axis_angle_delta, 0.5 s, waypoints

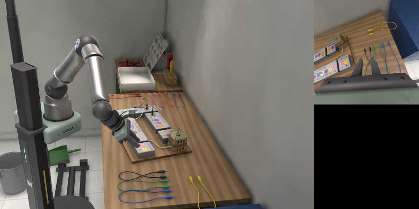R 9 -607 1070, 55 -34 -76, -71 -67 -22, 23. Base. Camera -853 -1372 1805, 71 55 -43, 63 -77 5

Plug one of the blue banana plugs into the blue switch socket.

position: -0.6 -4.8 -1.5; rotation: 0.50 -0.38 -0.78 38.6
base: 0.0 0.0 0.0
